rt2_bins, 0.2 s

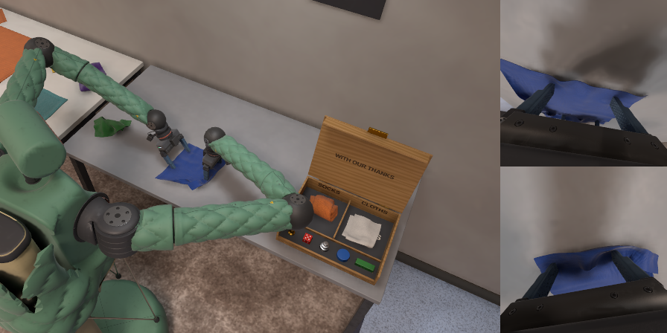R 650 -238 814, 0 8 -100, -100 6 0, 99. L 641 -79 816, -4 -50 -86, 100 -7 0, 104. Base. Camera -353 -814 2258, 58 23 -78, 42 -91 4

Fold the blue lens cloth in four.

0 128 121 128 128 128 128 25 128 128 128 128 128 128 15 128 128 128
